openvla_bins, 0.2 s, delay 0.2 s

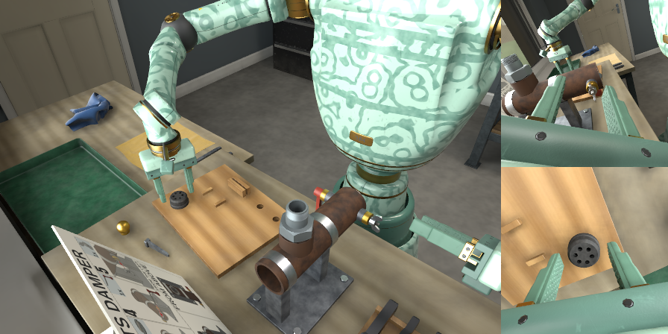R -172 57 848, 6 79 61, -89 31 -32, 56. L 270 91 565, -71 -41 58, 61 4 79, 47. Base. Camera 609, -5 -79 -62

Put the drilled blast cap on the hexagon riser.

129 136 136 128 129 129 130 128 128 128 128 128 128 110 128 128 128
